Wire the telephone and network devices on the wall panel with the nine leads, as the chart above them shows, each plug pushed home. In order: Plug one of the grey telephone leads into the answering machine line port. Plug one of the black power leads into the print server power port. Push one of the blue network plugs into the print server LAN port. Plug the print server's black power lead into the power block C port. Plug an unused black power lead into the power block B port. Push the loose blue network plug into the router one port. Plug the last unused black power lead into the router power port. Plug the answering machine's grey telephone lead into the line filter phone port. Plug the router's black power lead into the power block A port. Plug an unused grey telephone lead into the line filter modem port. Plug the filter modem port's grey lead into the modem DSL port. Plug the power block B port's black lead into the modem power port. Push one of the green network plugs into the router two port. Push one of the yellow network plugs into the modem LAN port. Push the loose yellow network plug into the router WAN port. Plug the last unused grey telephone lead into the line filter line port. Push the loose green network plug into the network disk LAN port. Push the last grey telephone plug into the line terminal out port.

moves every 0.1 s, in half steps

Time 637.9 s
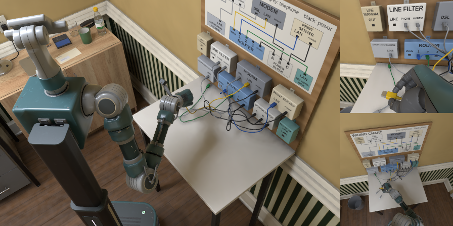C550 R493773507475577558591498541003t515535624i516560625m507545562r490543556l478542551e452767397

R527498513500538500500e506510529
R527500513500540500500e501514536
R527498513500540500500e500516542
R527500513500538500500e504514544
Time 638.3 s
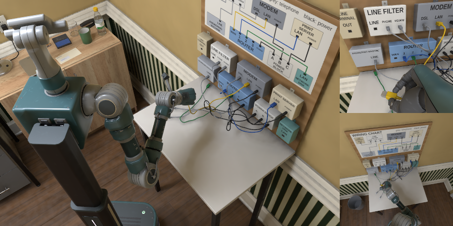C550 R499773510490577563598498518003t515535624i516560625m507545562r490543556l478542551e453769404

R527500513500538500500e510512545
R527500513498538499500e504512553
R527500513497540501500e511510556
R529500514499540502500e513508557
